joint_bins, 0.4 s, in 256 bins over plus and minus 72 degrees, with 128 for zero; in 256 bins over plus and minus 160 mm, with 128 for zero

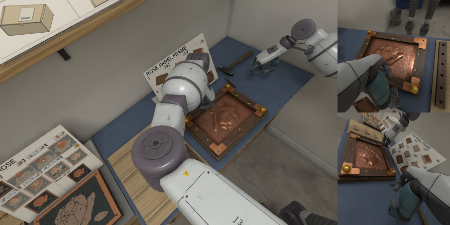R joints 33 32 -6 88 63 -86 -51, 681 -345 905, 0 0 -100, 53 85 1, 11, tips 24 36 133, 26 81 135, 8 54 93. L joints 86 20 -95 70 89 -81 -75, 720 61 905, 22 47 -86, 56 66 50, 20, tips 24 -30 133, 25 -86 135, 9 -54 93. Torso joints 557. Base. Camera 341 328 1607, 52 -16 -84, -52 -84 -16

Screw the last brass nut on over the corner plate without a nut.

128 128 128 128 128 128 128 24 128 128 128 128 128 128 128 128 128 128 134 129 136 115 144 179 43 128 128 128 128 128 128 128 128 128 128 128 128 128
